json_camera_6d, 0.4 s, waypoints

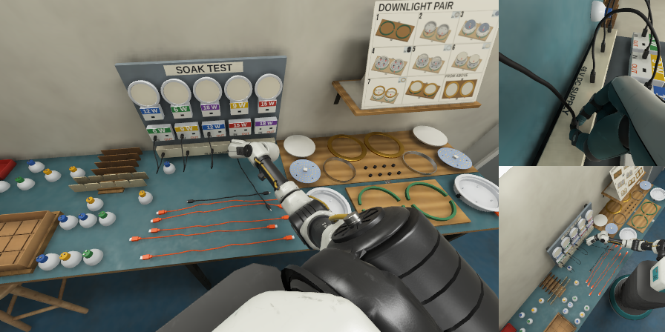R -58 -74 924, -10 -24 97, -99 8 -8, 0, tips 16 38 123, 16 59 125, 7 45 63, -10 43 56, -22 42 51. Base. Head -36 50. Camera 717, 0 -64 -76
{"arm": {"position": [-0.058, -0.074, 0.924], "rotation": [0.056, 0.969, 0.242, -0.994, 0.078, -0.083], "gripper": 0.000, "thumb": [0.016, 0.038, 0.123], "index": [0.016, 0.059, 0.125], "middle": [0.007, 0.045, 0.063], "ring": [-0.010, 0.043, 0.056], "little": [-0.022, 0.042, 0.051]}, "base": [0.000, 0.000, 0.000], "head": [-0.629, 0.868]}

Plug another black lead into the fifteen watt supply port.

{"arm": {"position": [-0.055, -0.080, 0.929], "rotation": [0.056, 0.968, 0.246, -0.994, 0.078, -0.080], "gripper": 0.000, "thumb": [0.016, 0.053, 0.117], "index": [0.019, 0.041, 0.118], "middle": [0.007, 0.045, 0.063], "ring": [-0.010, 0.043, 0.056], "little": [-0.022, 0.042, 0.050]}, "base": [0.000, 0.000, 0.000], "head": [-0.629, 0.868]}
